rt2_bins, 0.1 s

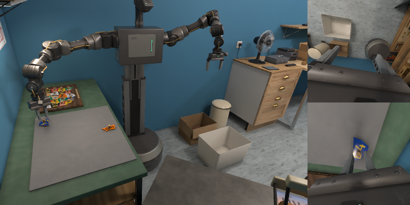R 402 -714 55, 0 0 -100, 46 -89 0, 30. L 360 522 257, 0 0 -100, 0 -100 0, 110. Base. Camera 1589 -471 718, -82 33 -46, 35 93 4

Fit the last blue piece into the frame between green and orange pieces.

0 127 128 122 128 128 128 186 128 128 128 128 128 128 0 128 128 128
